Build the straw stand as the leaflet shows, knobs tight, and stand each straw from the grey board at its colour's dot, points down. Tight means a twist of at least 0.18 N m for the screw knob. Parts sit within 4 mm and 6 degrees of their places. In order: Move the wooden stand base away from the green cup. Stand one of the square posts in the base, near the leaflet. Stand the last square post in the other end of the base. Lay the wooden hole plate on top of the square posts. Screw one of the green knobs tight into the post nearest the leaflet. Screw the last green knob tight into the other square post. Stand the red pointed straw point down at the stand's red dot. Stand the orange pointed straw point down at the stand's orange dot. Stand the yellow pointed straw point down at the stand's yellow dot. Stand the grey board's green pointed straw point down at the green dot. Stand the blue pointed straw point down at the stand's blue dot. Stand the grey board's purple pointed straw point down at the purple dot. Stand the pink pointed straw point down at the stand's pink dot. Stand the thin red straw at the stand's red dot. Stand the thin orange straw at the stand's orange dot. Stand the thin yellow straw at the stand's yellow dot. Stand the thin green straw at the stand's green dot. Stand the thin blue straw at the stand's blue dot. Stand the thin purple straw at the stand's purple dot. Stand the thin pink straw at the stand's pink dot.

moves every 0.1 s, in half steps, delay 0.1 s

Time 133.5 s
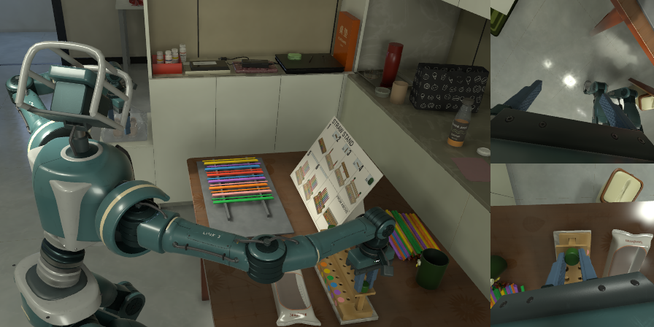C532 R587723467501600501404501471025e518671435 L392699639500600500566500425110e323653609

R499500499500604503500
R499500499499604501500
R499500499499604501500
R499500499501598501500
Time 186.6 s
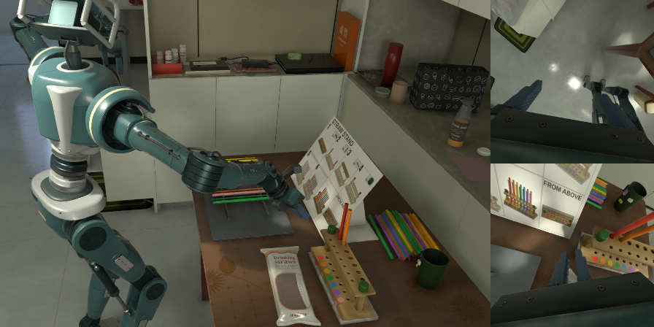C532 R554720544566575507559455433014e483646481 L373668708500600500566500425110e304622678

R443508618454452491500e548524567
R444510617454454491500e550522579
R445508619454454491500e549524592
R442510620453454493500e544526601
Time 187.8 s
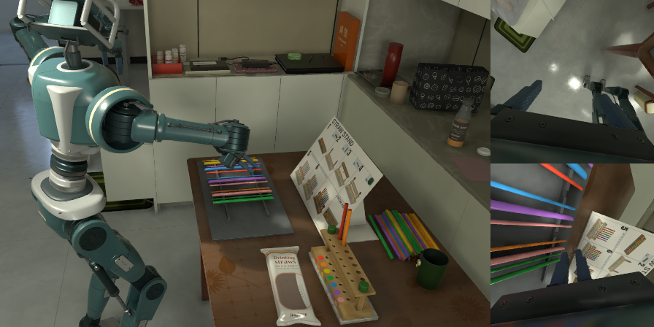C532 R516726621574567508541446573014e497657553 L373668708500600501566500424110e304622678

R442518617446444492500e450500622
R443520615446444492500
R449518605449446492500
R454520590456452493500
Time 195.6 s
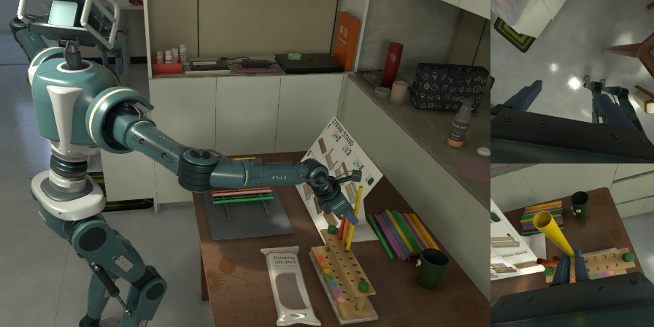C532 R585696504563576513520500402010e478641475 L373668708500600500566500425110e304622678

R501510501
R501510501
R501510501
R503510500
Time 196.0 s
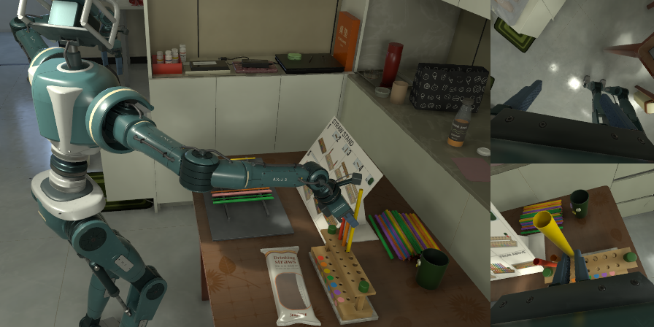C532 R585698504563577513520500402010e479642476 L373668708500600500566500424110e304622678

R503508500
hold
hold
R500520500
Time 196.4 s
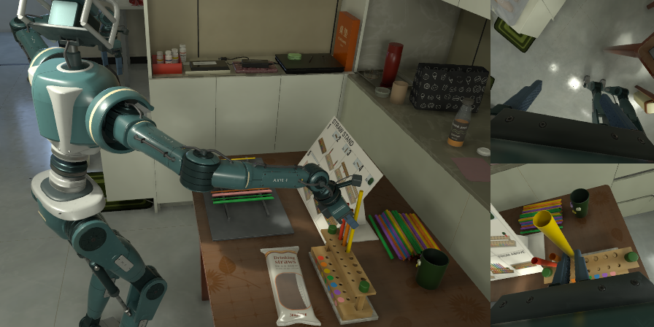C532 R586699504563577513520500402010e480642477 L373668708500600500566500424110e304622678

R500540500
R500554500
R499556501
R499556501
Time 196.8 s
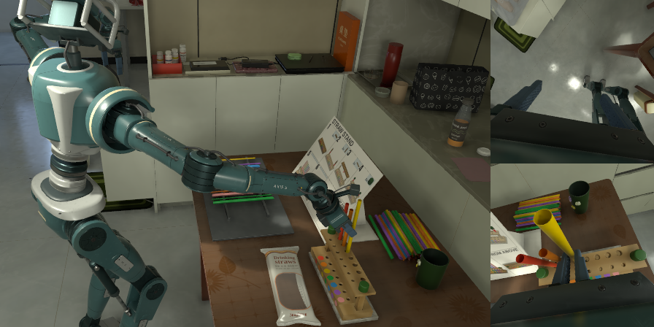C532 R585708504563577513520500402010e481643478 L373668708500600500566500424110e304623678

R499550499
R497540500
R499526499
R500512500
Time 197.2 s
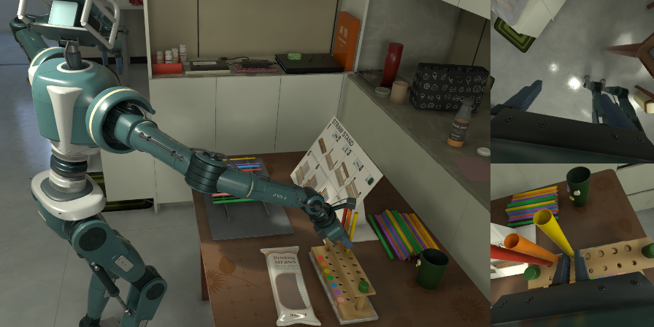C532 R585718504563576513520500402010e483646480 L373668708500600500566500424110e304623678

hold
hold
R500500500500500500504
hold
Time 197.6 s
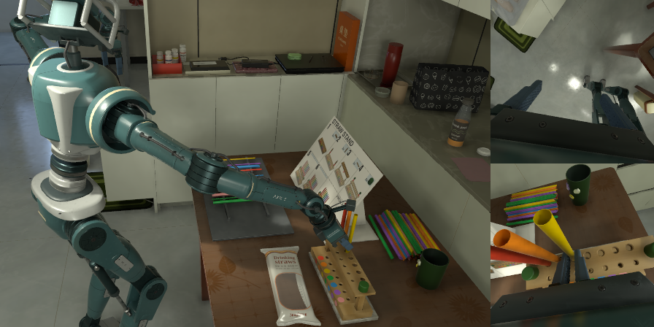C532 R585719504563576513520500402014e483646481 L373668708500600500566500424110e304623678

hold
hold
R480496498
R457494497499498499500
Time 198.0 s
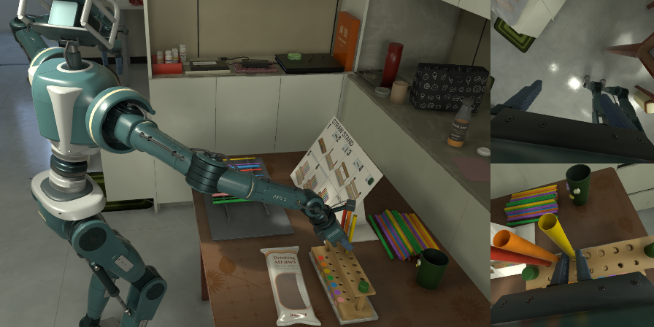C532 R585719504563576513520500402014e483646481 L373668708500600500566500425110e304623678

R434492505489490498500
R416496525477476496500
R418502559458456493500
R426510586441440491500
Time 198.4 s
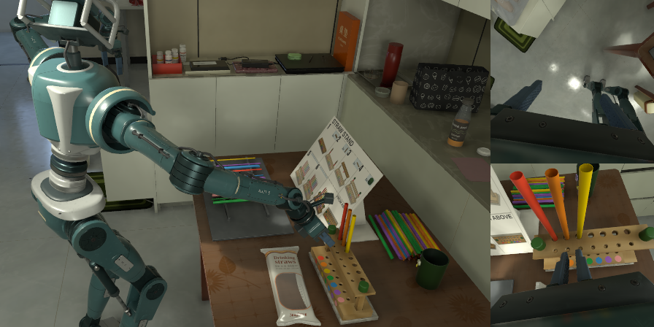C532 R569718507564576511532487406014e475641472 L373668708500600500566500424110e304622678

R429512600433432488500
R430512603433432488500
R430512603433432488500
R432512603433432488500
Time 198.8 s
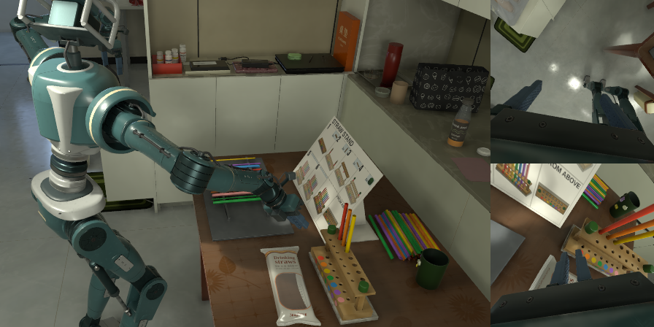C532 R553720529567574506567445450014e475641473 L373668708500600500566500425110e304622678

R431512602433432488500
R430512603434432490500e542534549
R431514602434432490500e547532561
R434512602434432487500e548536572
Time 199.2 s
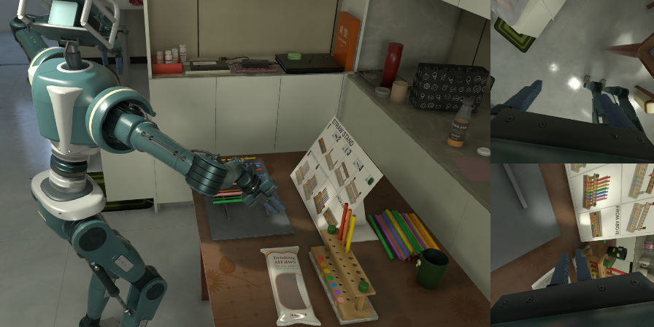C532 R537723551571571506568430521014e483648481 L373668708500600500566500424110e304622678

R433516596433434488500e544542580
R435520592434434490500e539540583
R440522588434434490500e535534587
R443522586436434488500e530530593
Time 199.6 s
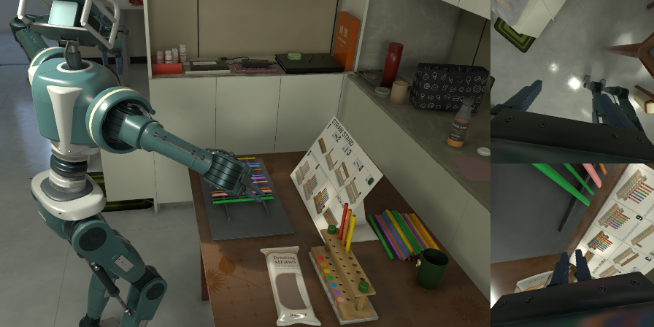C532 R522726572574567508535451580014e493656498 L373668708500600500566500424110e304622678

R449522575440438489500e522522587
R457522563449446492500e515516580
R466526550460460494500
R475530537471470496500
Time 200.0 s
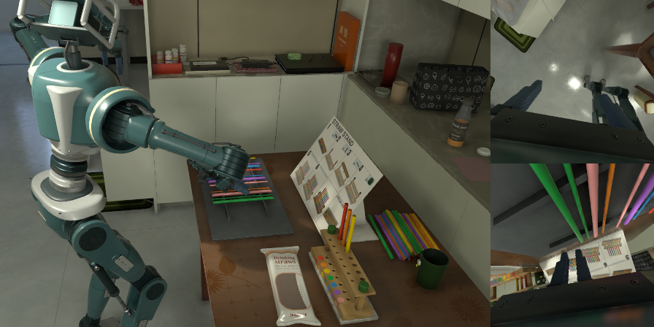C532 R512731588575565513492489599014e498661517 L373668708500600500566500425110e304622678

R487530518484484497500
R495524506494494500500
R497514500
R500504500500500500500
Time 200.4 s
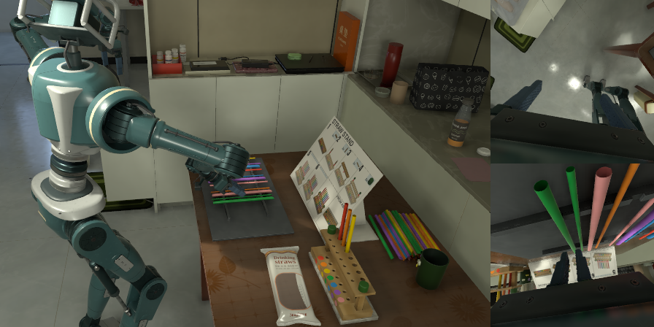C532 R509737591575565514482500598014e498664525 L373668708500600500566500424110e304622678

hold
hold
hold
R503512500501500501500
R506524500
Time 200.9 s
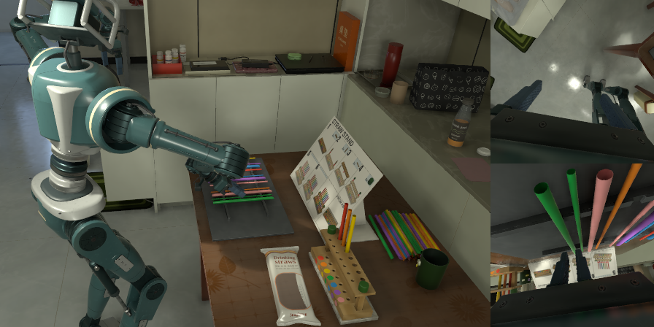C532 R509737591575565514482500598014e498664525 L373668708500600500566500424110e304622678

R506528500
R503524500
R500522500
R500518500501500499500
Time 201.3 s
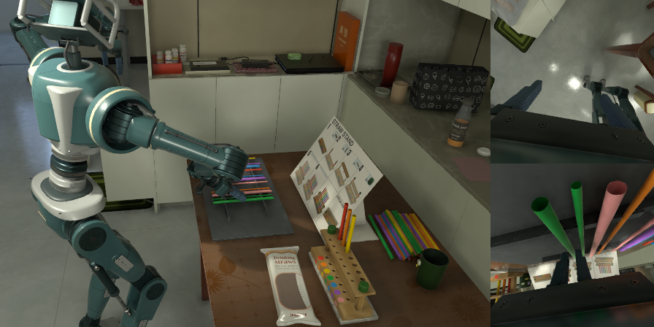C532 R510742591575565514482500598014e497667525 L373668708500600500566500425110e304622678

R499512501
R500504500
hold
hold
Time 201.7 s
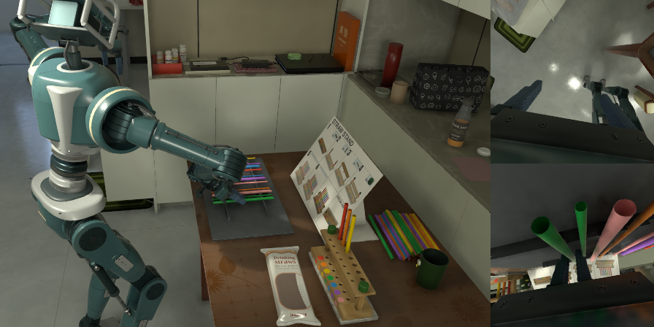C532 R510745591575565515482499598014e497668526 L373668708500600500566500424110e304622678

R500500500500498500494
hold
hold
hold
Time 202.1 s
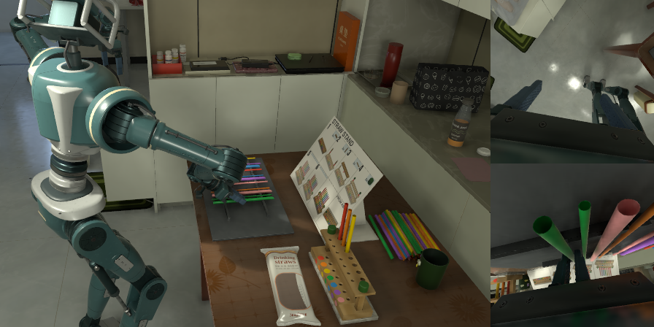C532 R510745591575565515481499598010e497668526 L373668708500600500566500425110e304622678

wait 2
R500480500501502501500
R501458499504504501500
R509440487516516503500
R518430471530532505500
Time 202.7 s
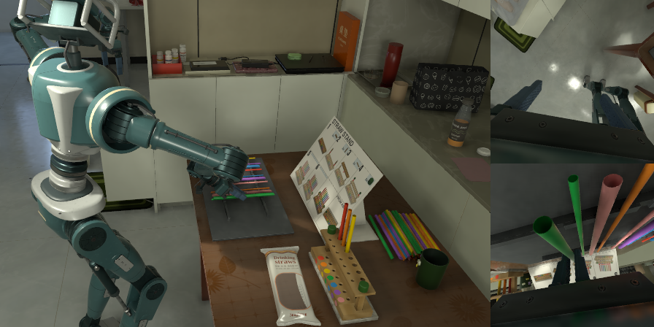C532 R511739591575565515484496599010e498666524 L373668708500600500566500425110e304622678

R529416456546548509500e497462431
R538408443560562511500e490458418
R544410435566568513500e480456408
R548414428567570512500e472454405
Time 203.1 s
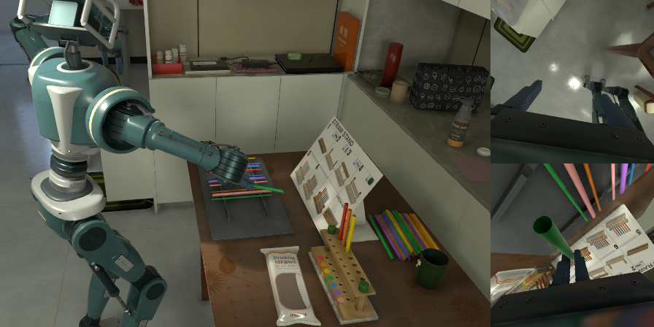C532 R517720580574566510524460588010e497658509 L373668708500600500566500424110e304623678

R552424418567570512500
R560438409564568512500
R565454400563566511500
R569464395560562511500
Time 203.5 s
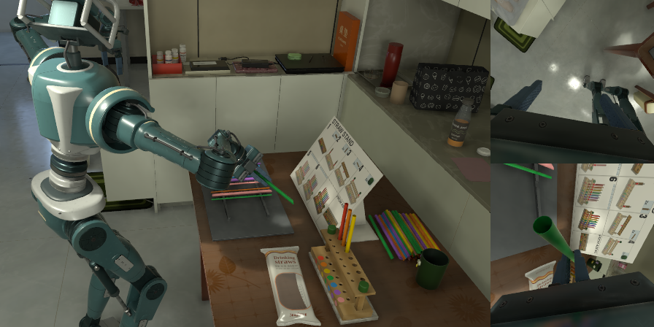C532 R530705561572570506564432535010e488648488 L373668708500600500566500425110e304622678

R570472391559560509500
R570476391557560511500
R570478391557558511500
R572476392556558509500e454484464
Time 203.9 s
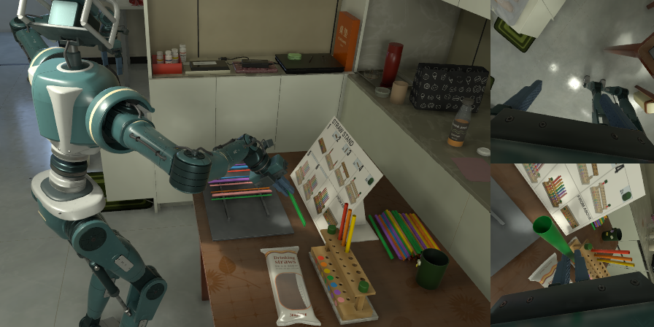C532 R548698535567574506571439464010e472638470 L373668708500600500566500425110e304623678

R570476391556558509500e464498474
R570478394556558509500e476502484
R570478394556558509500
R570480397554556511500
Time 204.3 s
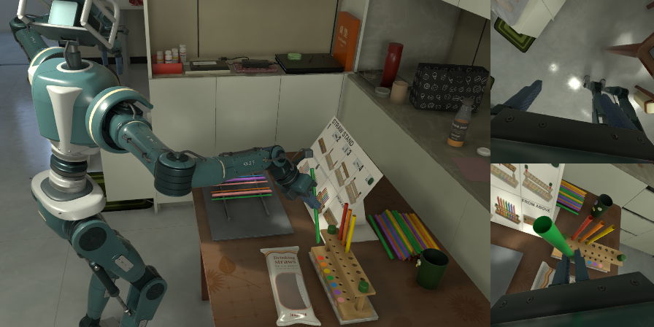C532 R564693511564576509547471417010e466638466 L373668708500600500566500425110e304622678

R573486412549548508500
R574494438537538506500
R570504466521524503500
R562512494507510501500
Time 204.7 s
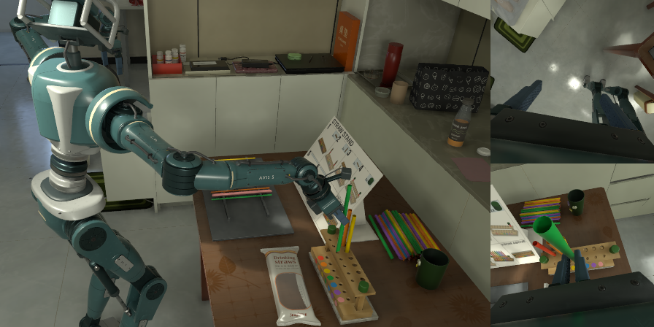C532 R578691497563577513522498402010e470639469 L373668708500600500566500424110e304622678

R544512505501502501500
R526510507500500500500
R512506505
hold
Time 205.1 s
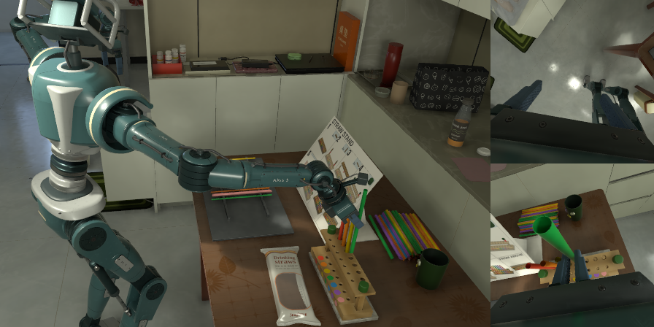C532 R587693497563577513519501402010e479641476 L373668708500600500566500424110e304622678

hold
hold
hold
R500502500
R499504499
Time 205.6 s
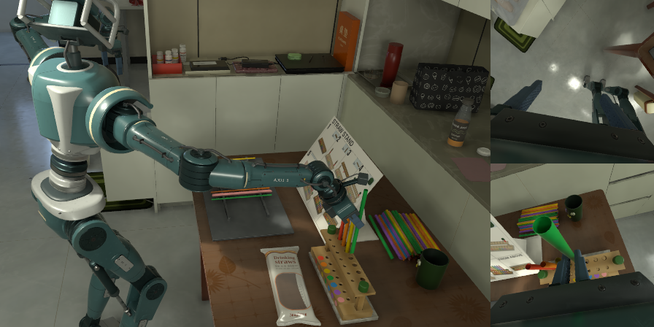C532 R587693498563577513519500402010e479641476 L373668708500600500566500424110e304622678

R499508499
R500510497
R501510499
R501510501
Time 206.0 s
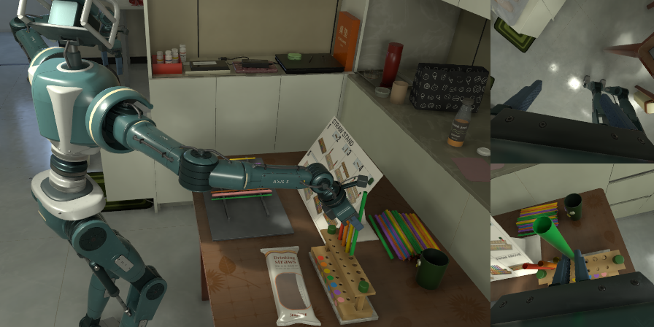C532 R587695497563577513519500402010e479641476 L373668708500600500566500424110e304622678

R501510501
R501510499
R501512499
R501510501
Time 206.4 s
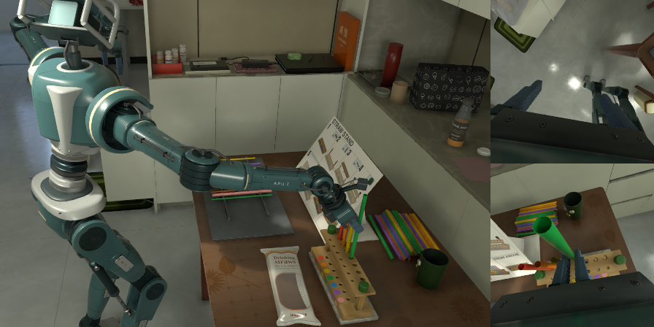C532 R587698497563577513519501402010e479642476 L373668708500600500566500424110e304622678

R501508501
R501506499
R501502499
hold
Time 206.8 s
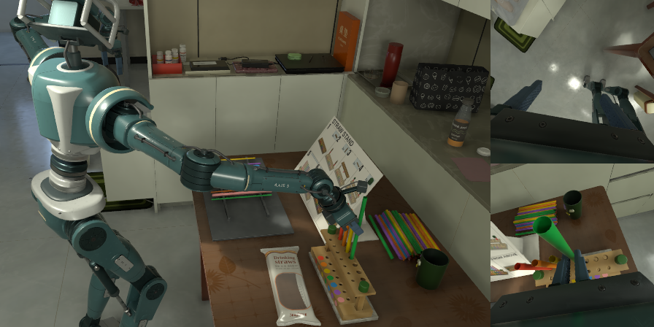C532 R587699497563577513519501402010e480642477 L373668708500600500566500425110e304622678

hold
R500520500
R499540501
R499554501
R499558501
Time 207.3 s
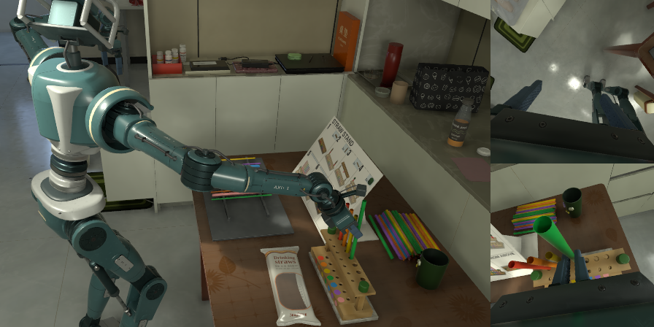C532 R587703497563577513519501402010e480643478 L373668708500600500566500425110e304622678

R499556499
R499550499
R500538500
R497526500
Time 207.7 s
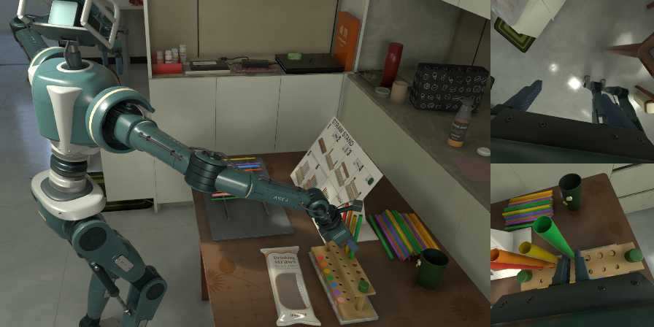C532 R587715497563577513519501402010e483645480 L373668708500600500566500424110e304622678

R497514500
R500504500
hold
hold
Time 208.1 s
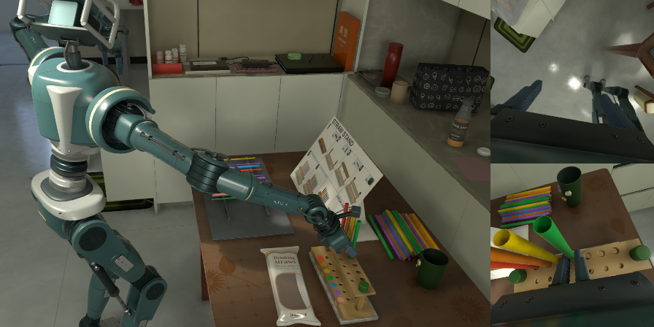C532 R587719497563577513519501402010e484646481 L373668708500600500566500424110e304622678

R500498500500500500504
hold
hold
hold
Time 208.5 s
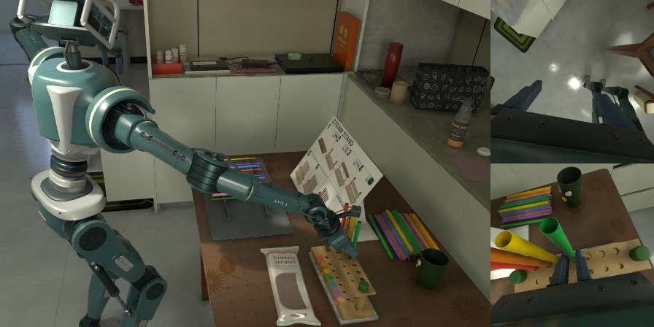C532 R587719497563577513519501402014e484646481 L373668708500600500566500424110e304622678

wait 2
R480498496
R456494495497498500500
R433492512491492498500
R421494537483482498500
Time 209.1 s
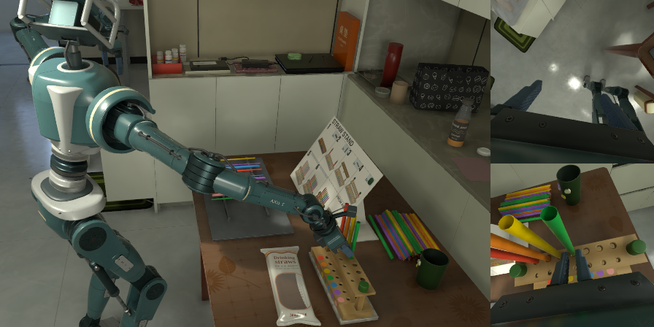C532 R582718497563577512520500402014e480644477 L373668708500600500566500424110e304622678

R429500571471470496500
R439506598461460492500
R443510615456454493500
R445510619454452491500
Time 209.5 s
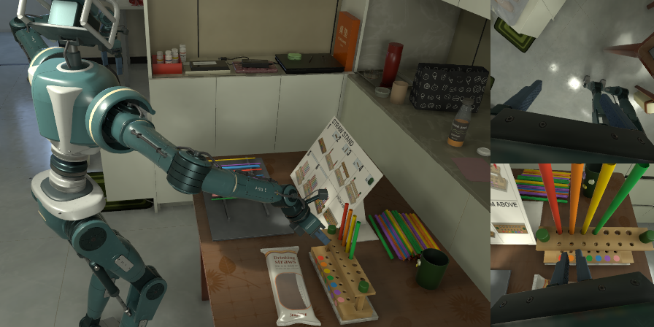C532 R566718511564577510539479410014e474640471 L373668708500600500566500425110e304622678

R445508619454452491500
R443508618456452493500
R443508618456454493500
R445510619454454491500e550530558
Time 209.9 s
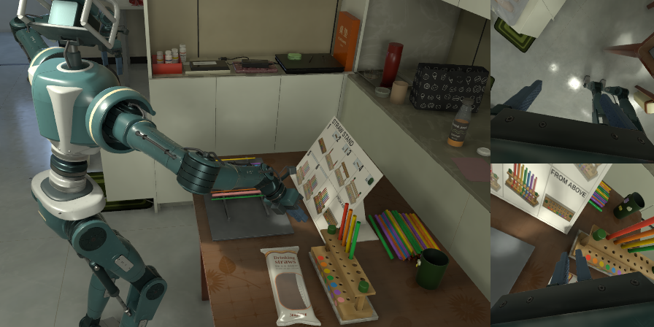C532 R553720537566575507564449442014e480644477 L373668708500600500566500425110e304622678

R445510619454452491500e554526572
R445506619454452491500
R442510620456454493500
R443510618456454493500
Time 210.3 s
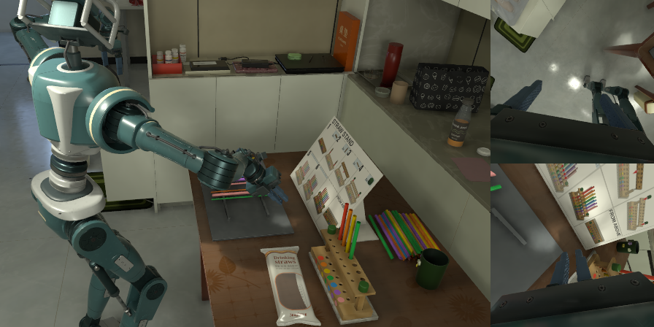C532 R539722566569572506572431496014e493652497 L373668708500600500566500424110e304622678

R442510620454454491500
R443510621454454491500e531522624
R443510621454452491500e522514629
R443510621453450493500e511508633
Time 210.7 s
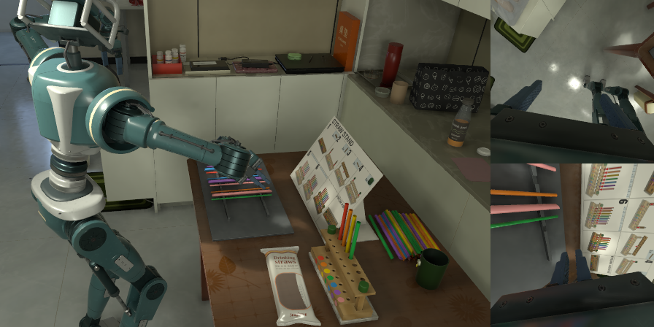C532 R528724589572569506563432538014e499657516 L373668708500600501566500424110e304622678

R440514621450448493500
R440516621449446492500
R442520620447444490500
R443522615446444489500
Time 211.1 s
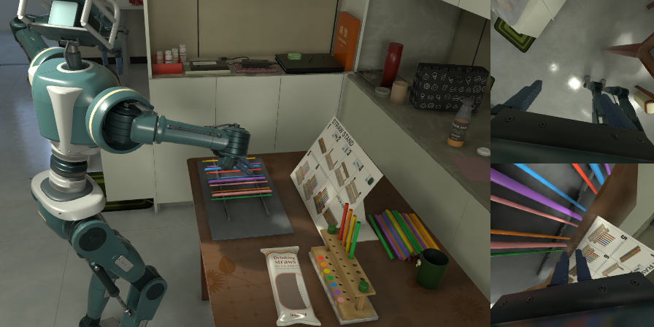C532 R515726615574567509534452581014e499659546 L373668708500600500566500425110e304622678

R447520608450446490500e454498615
R453520598456452493500e452496596
R463524574464462495500
R472528553474472496500
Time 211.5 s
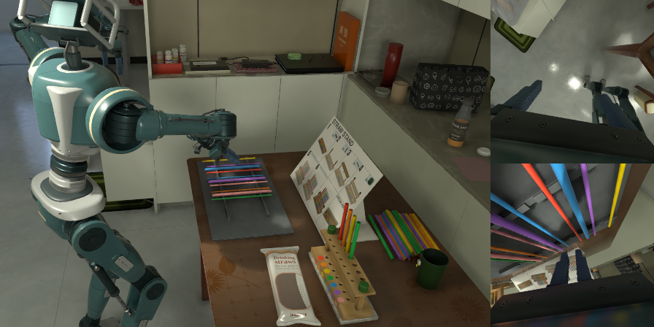C532 R503731639575565513495486599014e489659571 L373668708500600500566500424110e304622678

R485528529486484498500
R495524512
R499516501500498500500
hold
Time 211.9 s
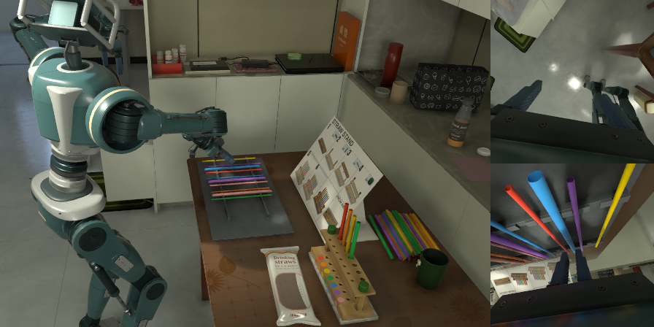C532 R499737647574565514482499598014e483662578 L373668708500600500566500424110e304623678

hold
hold
hold
R499514499
R496528496499500499500
